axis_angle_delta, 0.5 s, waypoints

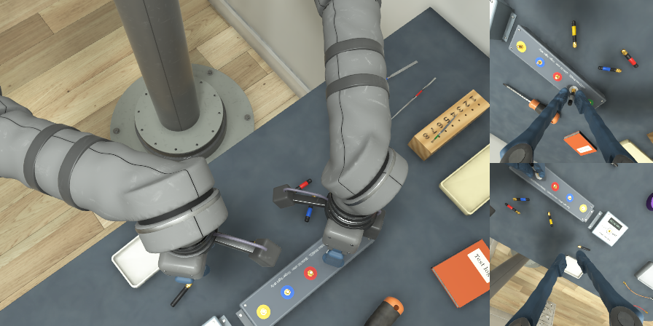R 660 -164 156, 0 0 -100, 80 -60 0, 22. L 741 32 64, 17 -5 -98, -63 76 -15, 14. Camera 801 -167 821, -33 18 -93, 48 88 0

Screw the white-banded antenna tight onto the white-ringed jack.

right position: 0.0 0.0 0.0
left position: 0.0 0.1 -0.5; rotation: -0.17 0.05 0.98 71.2
